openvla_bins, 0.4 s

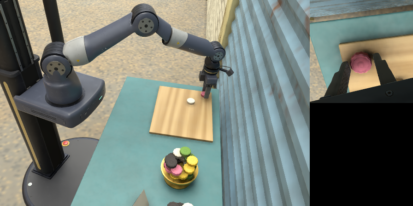R 242 -50 1237, -5 75 66, 1 66 -75, 42. Base. Camera 792, 5 -75 -65

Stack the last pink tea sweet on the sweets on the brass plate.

128 129 128 128 128 128 80 128 128 128
